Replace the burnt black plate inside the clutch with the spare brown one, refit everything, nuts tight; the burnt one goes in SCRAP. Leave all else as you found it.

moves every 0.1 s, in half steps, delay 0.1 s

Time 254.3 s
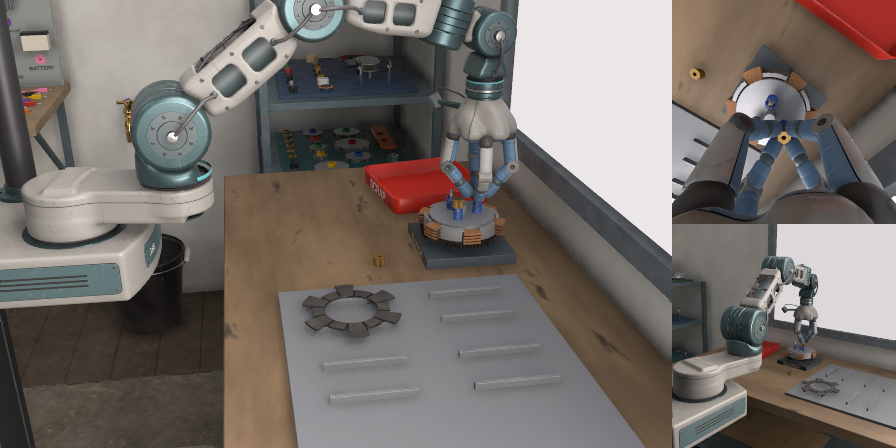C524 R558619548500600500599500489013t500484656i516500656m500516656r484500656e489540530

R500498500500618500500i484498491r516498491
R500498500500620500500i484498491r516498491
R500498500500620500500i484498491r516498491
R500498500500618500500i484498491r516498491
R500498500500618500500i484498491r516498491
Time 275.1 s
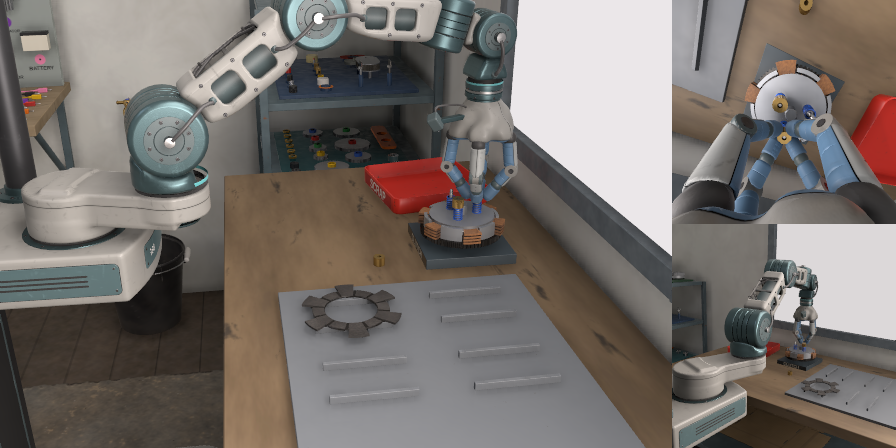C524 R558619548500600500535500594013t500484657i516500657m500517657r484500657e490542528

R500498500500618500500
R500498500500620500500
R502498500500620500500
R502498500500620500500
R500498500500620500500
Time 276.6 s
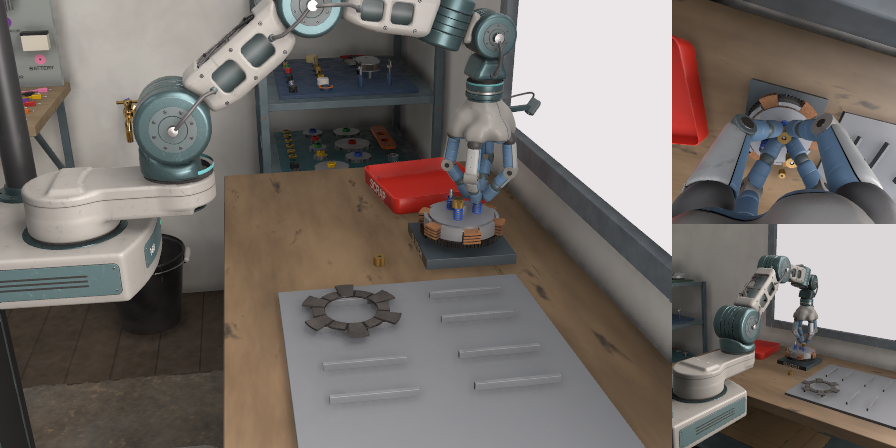C524 R558619549500600500451500413013t500484657i516500657m500517657r484500657e489539534

R500498500500610500500
R500498500500570500500
hold
hold
hold
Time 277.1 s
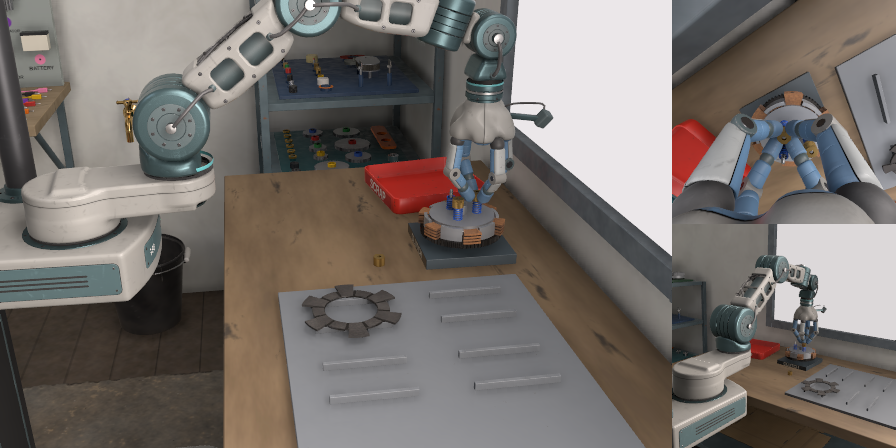C524 R558619549500600501409500459013t500484657i516500657m500517657r484500657e488539537

R500500500500500500500
Rt500508496i487500493m500487493r514500493
R500498500500496500500t500503499i496500498m500495498r505500498
R500498500500486500500t500499500i501500500m500501500r499500500
R500496498500446500500t500497500i503500500m500503500r497500500
R500496498500406500500t500495500i504500500m500505500r495500500
R500496500500386500500
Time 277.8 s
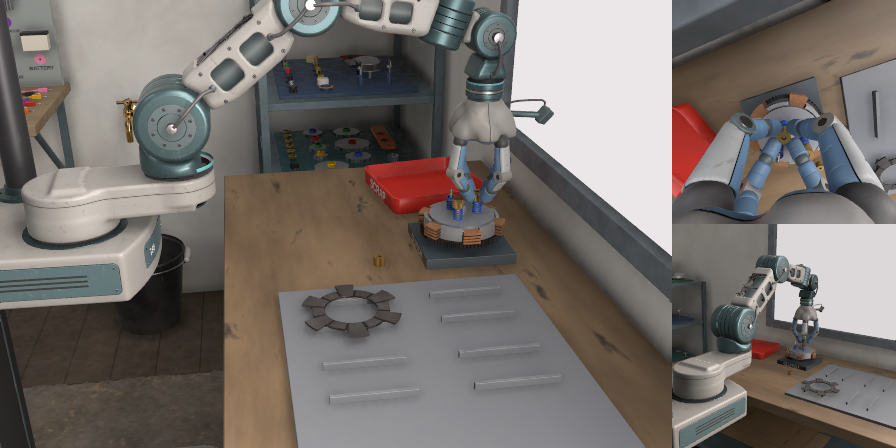C524 R558619548500600500423500436018t500482657i518500657m500519657r481500658e489539536

R498496500500380500500t500497500i503500500m500502500
R498498500500380500500t500498500i502500500m500501500
R500498500500380500500i502500500r499500500
R500500500500382500500
R500500498500382500500
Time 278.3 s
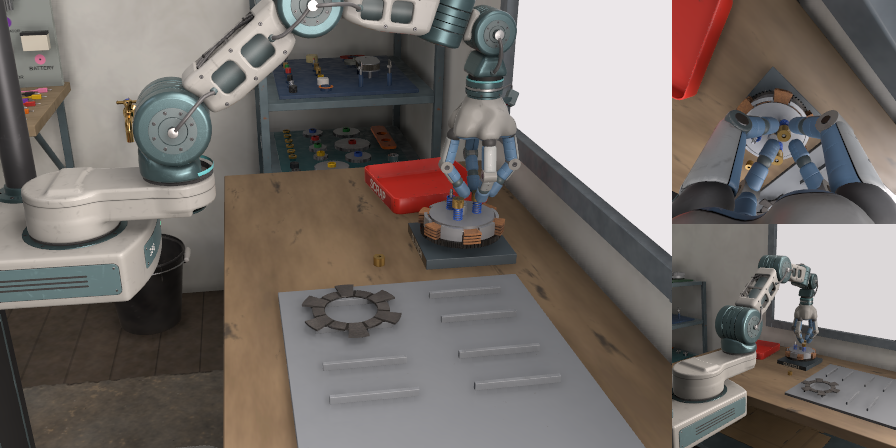C524 R558618549500600500521500402026t500478657i522500657m500522657r478500658e489539534

R500500498500380500500
R500500500500380500500e504506483
R500500500500382500500
R500500498500382500500
R500500500500380500500
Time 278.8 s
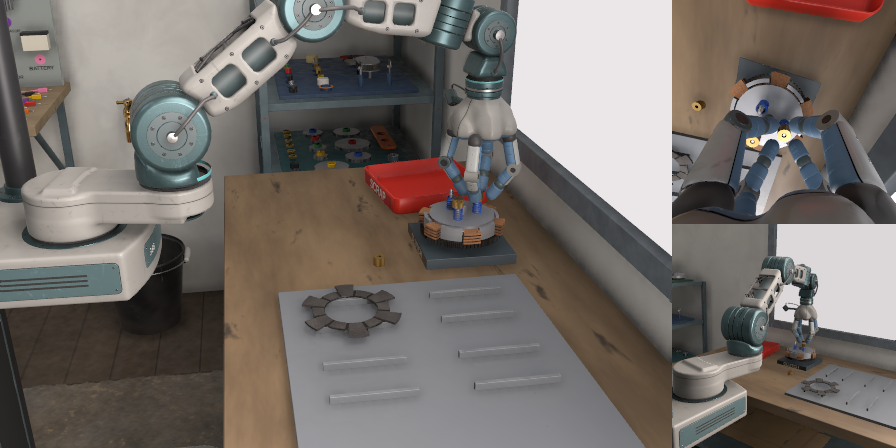C524 R558618548500600500597500474026t500477657i523500657m500522657r477500658e489540530

R500500502500380500500
R500500500500380500500
R500500500500382500500
R500502500500382500500
R500502500500380500500
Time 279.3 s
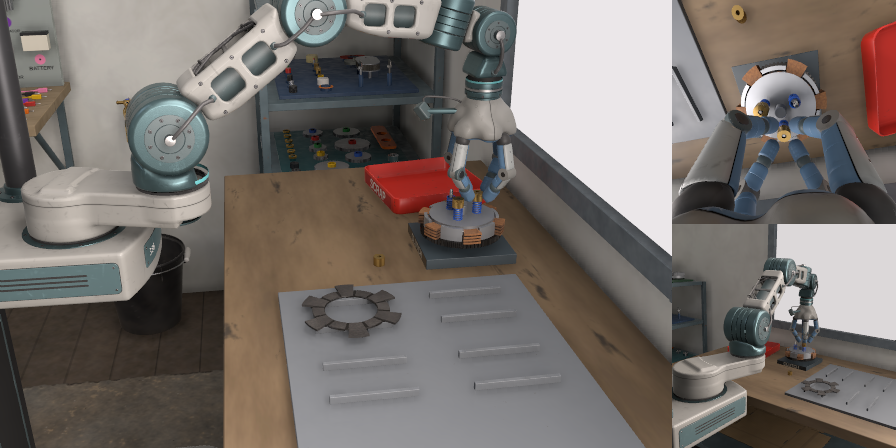C524 R558618549500600500567500574026t500477657i523500657m500522657r477500658e490541528

R500504500500380500500
R500504500500390500500e502514489
R500504500500430500500
R500500498500474500500
hold
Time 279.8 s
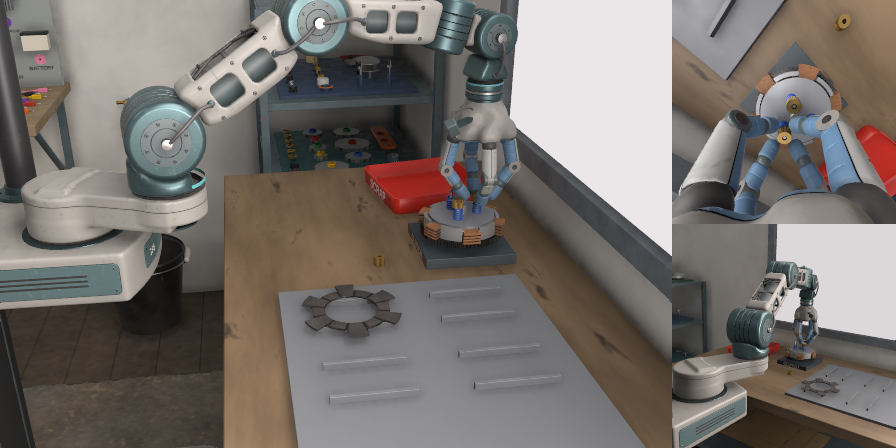C524 R558619548500600500487500599026t500477657i523500657m500522657r477500658e490543526

R500500502
Rt500504500i495500500m500495500r505500500
R500500500500504500500
R500500500500506500500t500504500r505500500
R500500500500508500500t500505500i495500500m500495500r505500500
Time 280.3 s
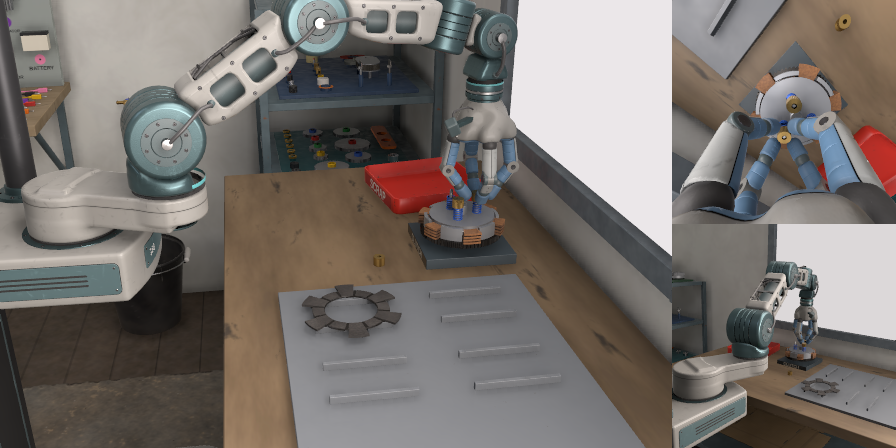C524 R558619548500600500488500599019t500481657i519500657m500519657r481500658e490543526

R500500500500508500500i495500500m500495500r505500500
R500500500500510500500t500502499i496500498m500496498r505500498
R500500500500520500500t500508495i486500492m500486492r515500492
R500502500500556500500t500515491i477500485m500477485r524500485
R500500500500596500500t500516490i474500484m500475484r526500483
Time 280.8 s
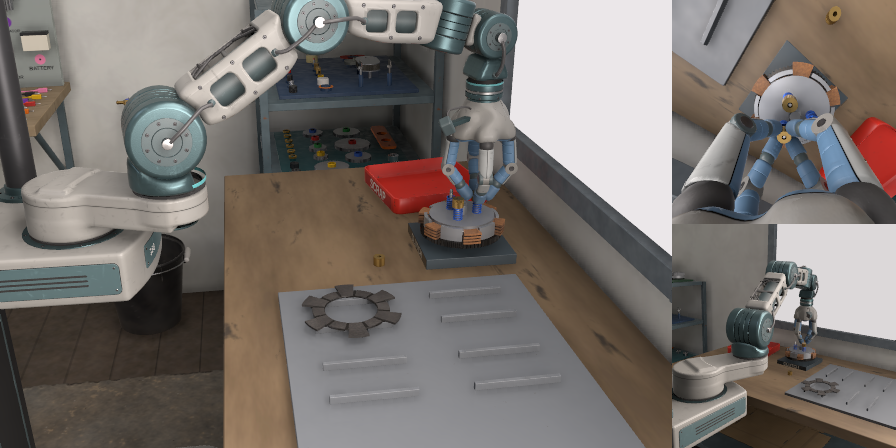C524 R558619549500600500503500600014t500484657i517500657m500516657r484500658e490543526

R500498500500614500500
R500498500500618500500i476500485
R500498500500618500500t500515492
R500498500500618500500
R500498500500618502500
